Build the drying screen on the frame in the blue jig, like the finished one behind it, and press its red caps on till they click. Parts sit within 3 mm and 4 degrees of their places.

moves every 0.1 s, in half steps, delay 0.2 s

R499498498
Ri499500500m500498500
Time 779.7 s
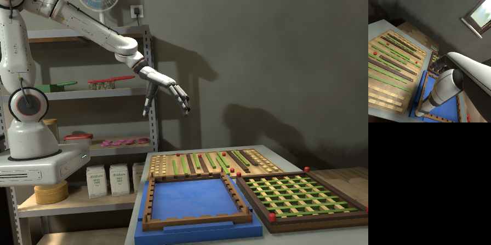C508 R479529544500600501600500495136t521485675i530648677m506649678r482650673l460647646e361422496

Ri497500500m500473498r500485502l500497502
Ri494500500m501437479r501441491l502469509
Ri493500499m502422446r502416458l509424494
Rm503443438r503427424l511413455
Rm502475455r501465432l506443432
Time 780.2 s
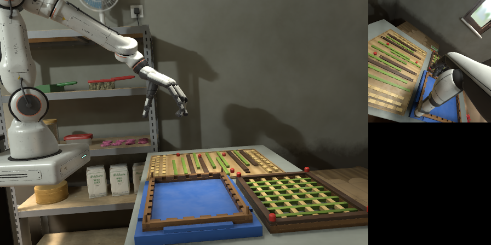C508 R479529544500600501600500495104t521484675i523646677m507574642r484575649l466591651e361422496

Rm501495482r501493463l502483450
Rm500498491l501500480
Ri499501500m500500493r501501497l501501493
R499490498t500506501i499496500l501501495
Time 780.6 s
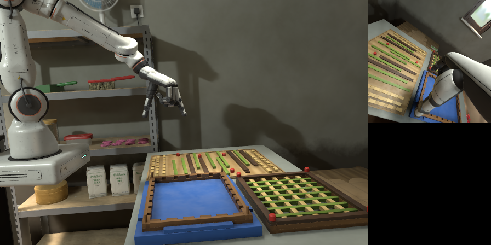C508 R479529544500600501600500495097t521484675i522643678m508562611r485557595l469554590e361422496

R499474498500500497500t500511501i500490500
R497456500t500513501i500488500
R497442503500502497500t500513500i500489500
R493426511501502494500t500513500i500488500
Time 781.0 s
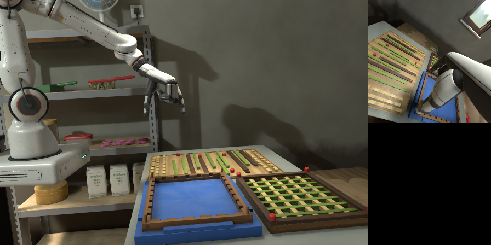C508 R479522544502600501600498495079t522497677i521632678m508562605r486557593l470555585e359422495

R487414521501500494500t500513500i500488500
R475422539499500496500t500513500i500489500
R463444559499502496500t500512500i500495500
R460470567501502494500t500504500i500495500
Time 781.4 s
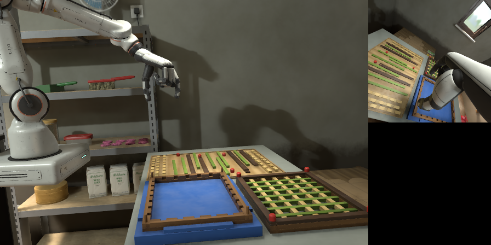C508 R476507549506600501600494494059t522511677i521619678m508562605r486557593l470555585e353423491

R464488563501500494500t500503500i500496500
R468500552t500499500i500499500
R475502539500500500500t500509500i500492500m500500498r500500499l500500498
R485500523t500502500i500499500m500500501r500500501l500500499
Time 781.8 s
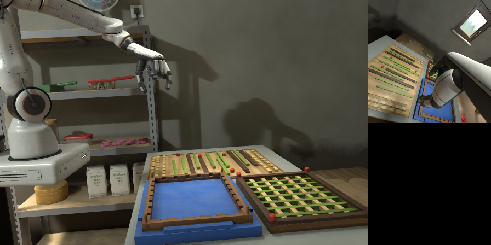C508 R467503563511599500599489493051t522516677i521614678m508562605r486557593l470555585e355423488

R495500509t500506500i500493500m500499500r500500499
Rt500498500i500503500m500500501r500500501
hold
hold
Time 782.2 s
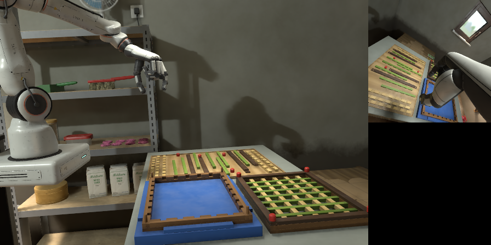C508 R466503566510599500599490493043t522521677i522609678m509562605r486557593l469555584e357423489

hold
hold
R499498496
hold
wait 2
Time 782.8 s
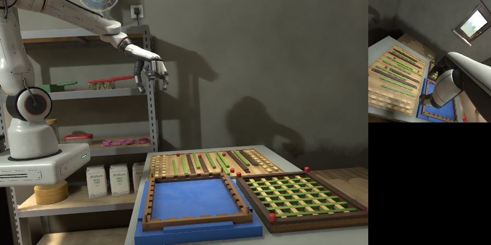C508 R466503566510599501599490493047t522519677i521613678m509562605r486557594l469555584e356423489

B502505500
B507516499
B514530499
B519542499
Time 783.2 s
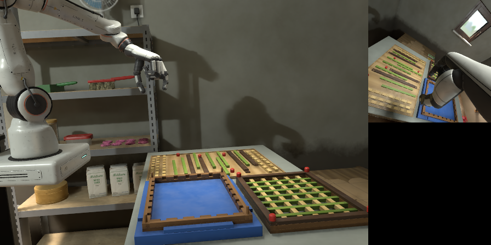C508 R468502569510599501599490493047t522519677i521613678m509562605r486557594l469555584e357423491

B521546499
B520544499
B516535499
B510521499
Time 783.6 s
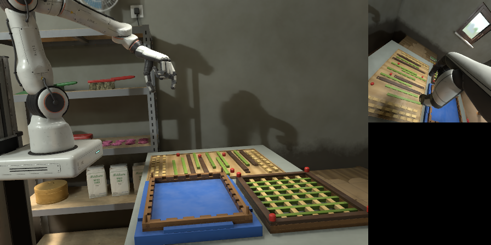C508 R477503587510599500599490493047t522519677i521613678m509562605r486557594l469555584e367423510

hold
hold
R496498495502500499500
R498500501
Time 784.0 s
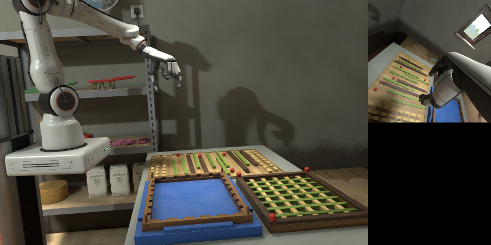C508 R480503590510599501599490492047t522519677i521613678m509562605r486557594l469555584e369423515

hold
hold
hold
hold
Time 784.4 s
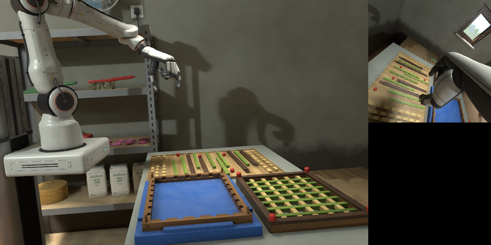C508 R480503591510599501599490493047t522519677i521613678m509562605r486557594l469555584e369423515

R499502498
R499510498e500512500
R500520497e500524500
R500530497e500532500
R500536497e500538500
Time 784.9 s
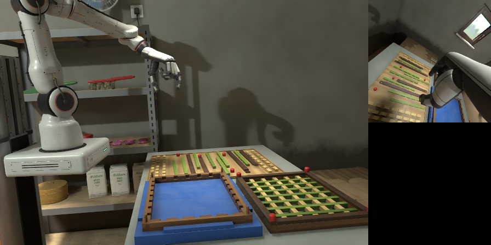C508 R480506591510599501599490493047t522519677i521613678m509562605r486557594l469555584e370426515

R499544498e500542500
R499554498e501542502
R499548498e501540502
R500538497e500540500
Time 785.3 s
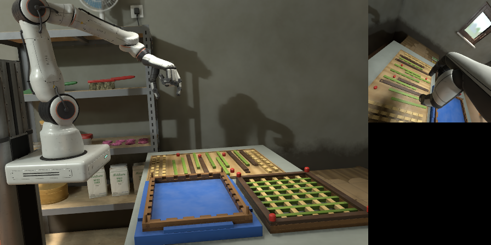C508 R480514591510599501599490492047t522519677i521613678m509562605r486557594l469555584e370434515

R500536497e499542498
R500538497e500540500
R499540498e500540500
R499540498e500542500
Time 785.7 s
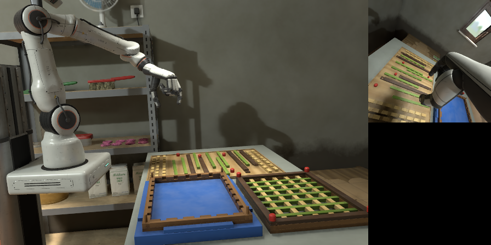C508 R480524591510599501599490492047t522519677i521613678m509562605r486557594l469555584e370443515

R499540498e500542500
R500540497e500540500
R500538497e500540500
R499540498e500540500
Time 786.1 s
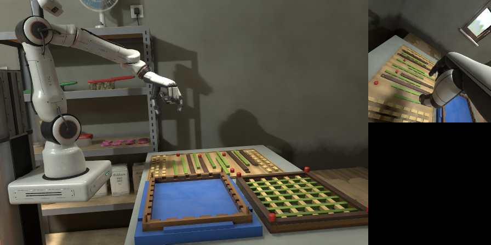C508 R480534591510599501599490492047t522519677i521613678m509562605r486557594l469555584e370452515

R499538498e500540500
R500538497e500540500
R500536497e500540500
R499538498e500540500
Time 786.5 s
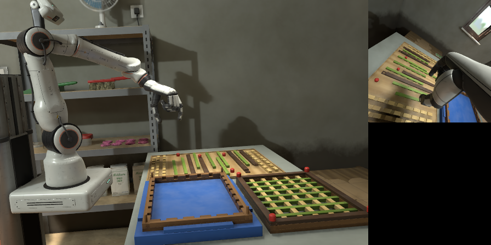C508 R480543591510599501599490492047t522519677i521613678m509562605r486557594l469555584e370461515

R499536498e500540500
R499540498e500542500
R500542497e500542500
R500540497e500542500
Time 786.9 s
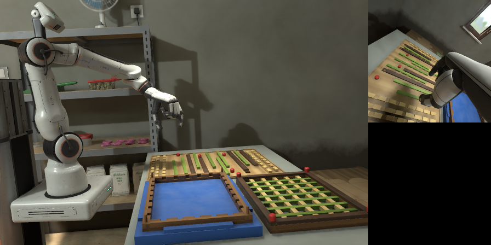C508 R480550591510599501599490492047t522519677i521613678m509562605r486557594l469555584e370470515

R499540498e500542500
R500538500e500542500
R499532498e499542498
R500522497e499536498
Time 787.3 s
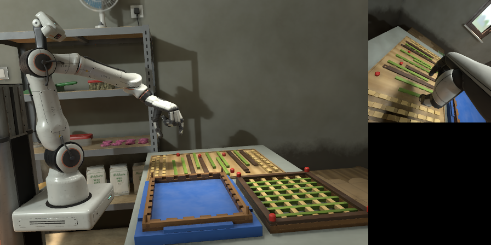C508 R480561591510599501599490492047t522519677i521613678m509562605r486557594l469555584e370479515

R499512498e499522498
hold
hold
hold
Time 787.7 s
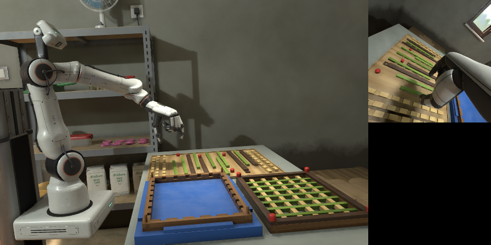C508 R480564591510599501599490492047t522519677i521613678m509562605r486557594l469555584e369484514

hold
R500514500
R498530504
R498548504
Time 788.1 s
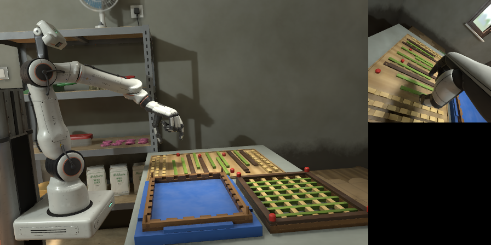C508 R480565591510599501599490492047t522519677i521613678m509562605r486557594l469555584e370484515

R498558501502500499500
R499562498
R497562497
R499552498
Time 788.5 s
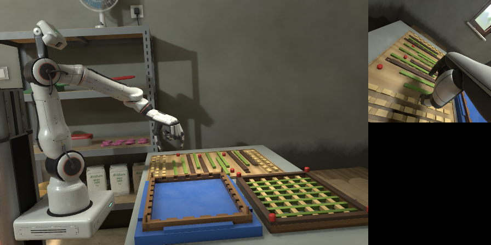C508 R479579592510599501599490492047t522519677i521613678m509562605r486557594l469555584e372484517

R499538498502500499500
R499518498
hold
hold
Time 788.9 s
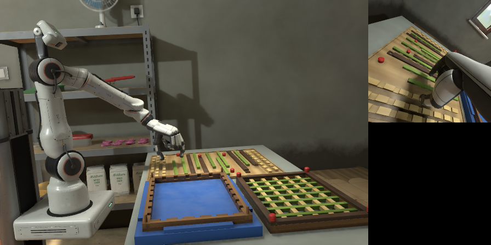C508 R479586592511599501599489492047t522519677i521613678m509562605r486557594l469555584e375483520

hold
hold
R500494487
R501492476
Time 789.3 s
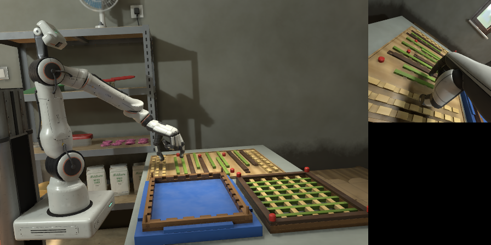C508 R479586592511599501599489492047t522519677i521613678m509562605r486557594l469555584e374483520

R501496473
R501504476
R500502484
hold
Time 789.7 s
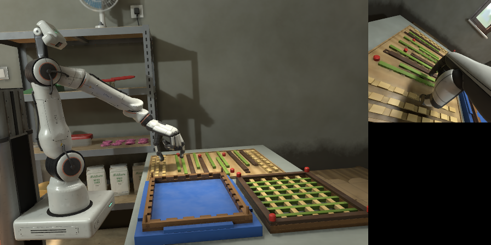C508 R480585587511599502599489492047t522519677i521613678m509562605r486557594l469555584e372484517

hold
hold
R502512499
R502524499497502500500
R500522497
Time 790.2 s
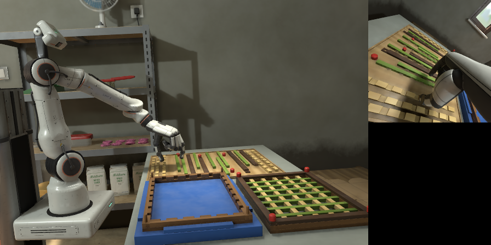C508 R480585587511599502599489492047t522519677i521613678m509562605r486557594l469555584e372484517

R502512499
R507506499
R514502498
R517500499t500501500
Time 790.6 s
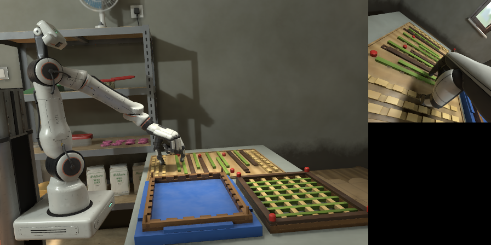C508 R481590587511599500599489492048t521518677i521613678m509562605r486557594l469555584e374483520

R517500499502500499500
R512498498t500502500
R503492497
R500482500t500502500
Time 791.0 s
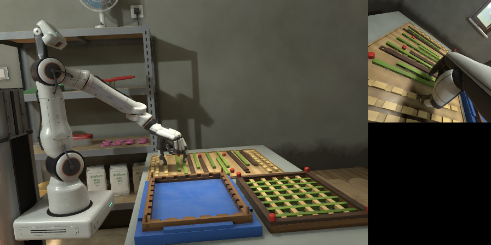C508 R484590587511599501599489491048t521518677i521613678m509562605r486557594l469555584e375483521

R500474500t500501500
R500480500t500499500
Rt500499500
R500498497
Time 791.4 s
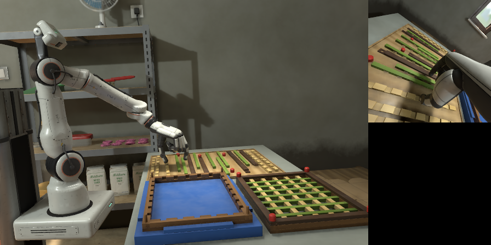C508 R484586587511599501599489491046t521520677i521613678m509562605r486557594l469555584e374483520

hold
hold
hold
R496498501500498500500t501504496i500494490
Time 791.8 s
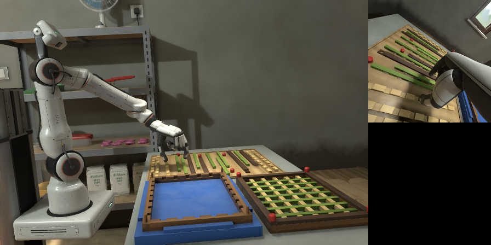C508 R484586587511599501599489491047t521519677i521613678m509562605r486557594l469555584e374483520

R493498504500498503500t501509488i502489480
R491498505500498503500t502512479i502489480
R489500506501498502500t501507485i502491488
R488500507501496502500i501490496
R488500507500496503500t500505496i501490499
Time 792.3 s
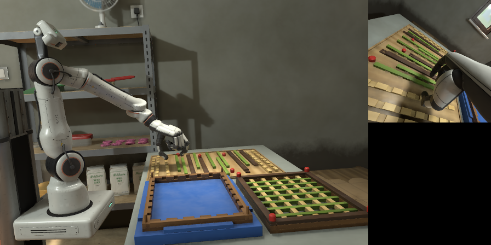C508 R482585588510599501599490493028t523532658i524600657m509562605r486557594l469555584e374483519

R485500507498496504500t501510497i501489500
R482498510501496504500i500495500
R481500511501494504500t501507499i501495500
R481502511499494506500t500507500i500498500
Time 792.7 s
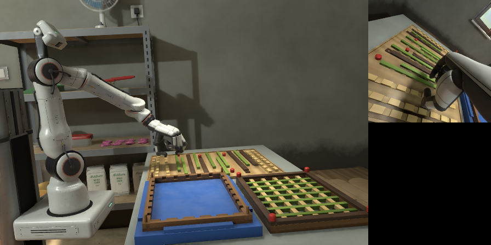C508 R479586590508600501600492496014t524539655i525588657m509562605r486557594l469555584e373484519

R482508510499494506500t500498500i501497499
R483510511501494504500t500504498i501491497m500500497r500500497l501501498
R488514507501494504500t500501500i500499500m500500501r500500501l501500500
R491516505t500505500m500500501r500500501
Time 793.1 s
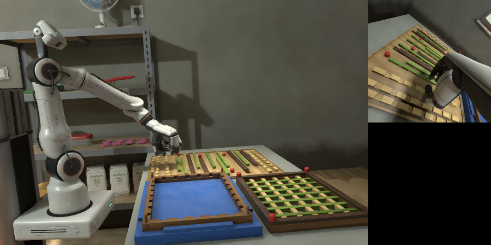C508 R475587593505600501600495500010t524543655i525586657m509562605r486557594l469555584e373484518

R494518502500496503500t501506499i500498499m500501500r500500499l501500500
R496516501500496503500t500502500i499502500m500500501r500500501l500500501
R499514498500496503500r500500501
R499512498r500500501
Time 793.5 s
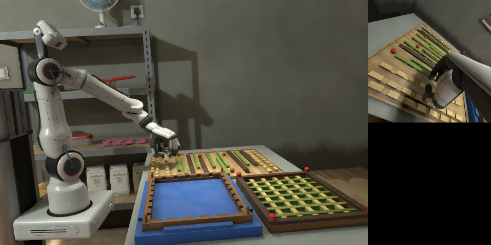C508 R473591594502600500600498504002t525549653i526583656m509562604r486557593l470556584e374483519

R499508498501498502500
R499508498
hold
hold
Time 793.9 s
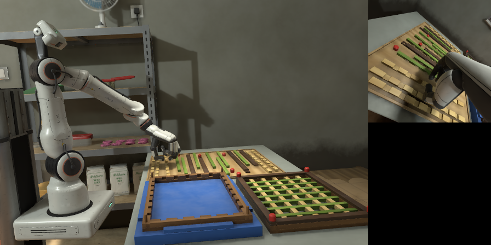C508 R473594594501600501600499506005t524547654i525586656m509562606r486557594l470555585e375483520

hold
R500506500500496500500
R500514500500492500500
R499516498
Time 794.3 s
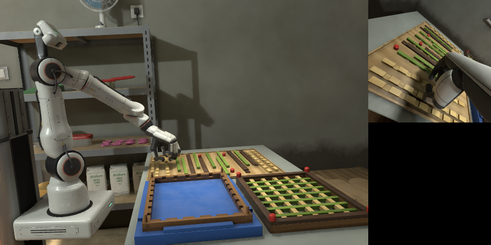C508 R473594594501600501600499507005t524547654i525586656m509562606r486557594l470555585e375483521

R499514498
hold
hold
hold
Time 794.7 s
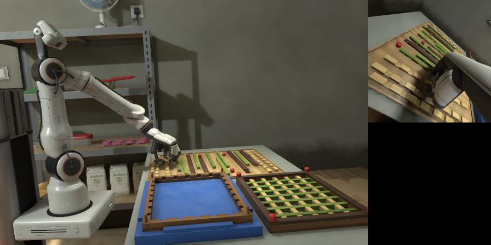C508 R473597594501600501600499509005t524547654i525586656m509562606r486557594l470555585e376483522

Rt500506500i501495500
Rm499500500
hold
Rt500503500i501495500
Rt500499499i500498499m501500499l500500499
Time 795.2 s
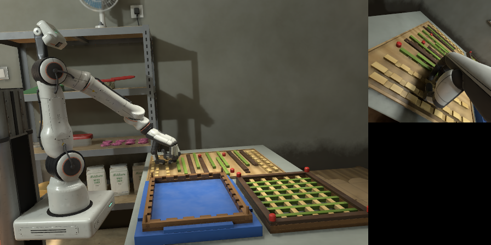C508 R473597594501600501600499509000t524552654i526583657m508562606r486557594l470555585e376483522

Rt500502498i500496498m501500496r500500496l501501497
Rt501506497i501494496m501500495l501501496
Rt501507497m500500495r500500496
R499500498t501508497i501494497m500500495r500500496l501501496
Ri501493497m500500496r500500496
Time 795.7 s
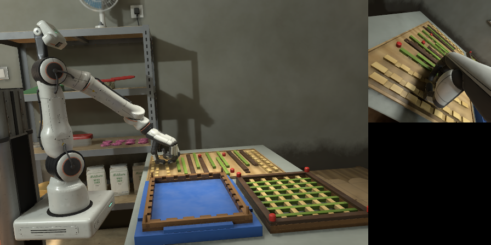C508 R473597594501600501600499509000t524551654i526581656m509562601r486557590l470556581e376483521

Rm500500496r500500496l501501497
Rm500500496r500501496l500501497
hold
R500492497m500500496r500501496l500501497
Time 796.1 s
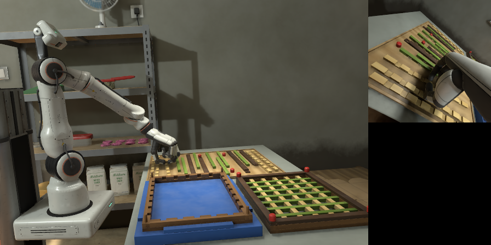C508 R473597594501600501600499509000t524552654i526581656m509562595r486557586l470558577e376483521

R500476497m500501496r499501496l500501497
R502456496
R504442489
R513434471m500502498r500502498l500501499
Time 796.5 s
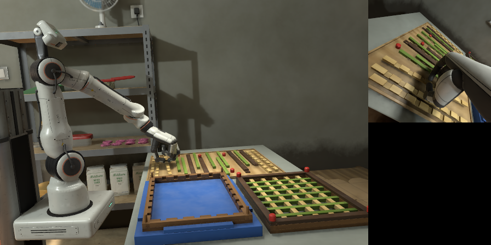C508 R473592594501600501600499509000t524552655i526581657m509563591r486558581l469559573e374483519

R523436447500500497500
R532448426
R538462414500502497500
R541478409
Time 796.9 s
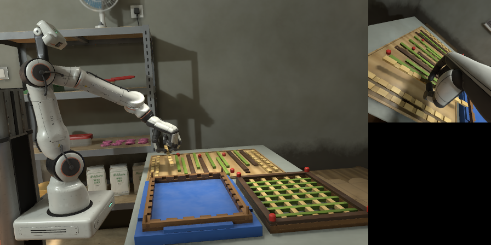C508 R478579583502600501600498510000t524552655i526581657m509564589r486560579l469560572e365485514

R541488406499502496500
R542496403
R540498404499500496500
R543500405499502496500
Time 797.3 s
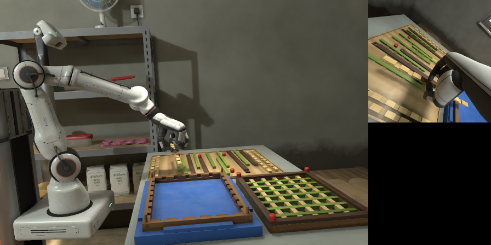C508 R488576560504600502600495509000t524552655i526581657m509564589r486560579l469560572e359486517

R541502406
R540502404497502497500
R542500403498502494500
R542500403
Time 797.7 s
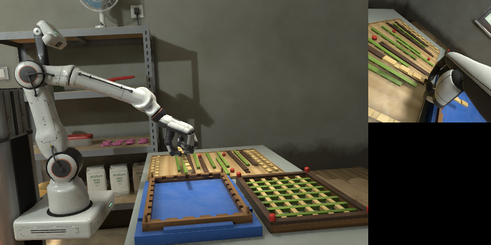C508 R498576540507600502599493508000t524552655i526581657m509564589r486560579l469560572e362485523

R542502403499500496500
R543500405499500496500
R543500405497502497500
R541502406496502495500
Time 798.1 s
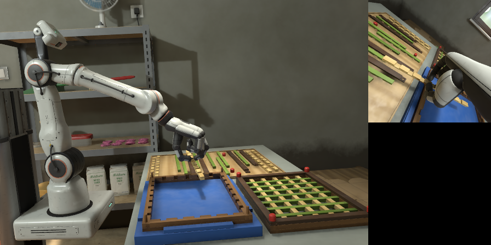C508 R508576519509600503599490508000t524552655i526581657m509564589r486560579l469560572e371483526

R541504406498502494500
R540504407499502496500
R540508410499502496500
R536512418
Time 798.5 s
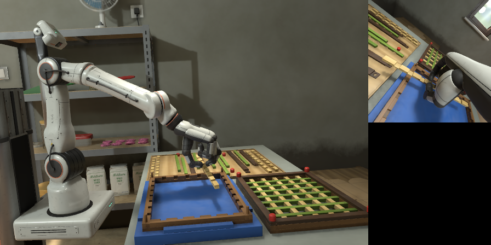C508 R516576500512599502599488507000t524552655i526581657m509564589r486560579l469560572e384483523

R531518430
R522524448499502496500
R513528471
R504522489
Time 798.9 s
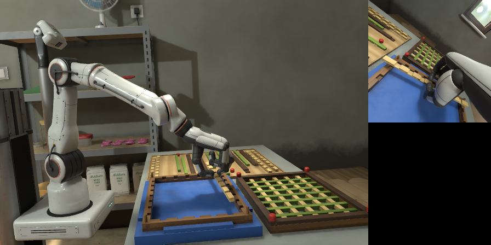C508 R524581484514599502599486506000t524552655i526581657m509564589r486560579l469560572e395485517

hold
hold
hold
R498500501
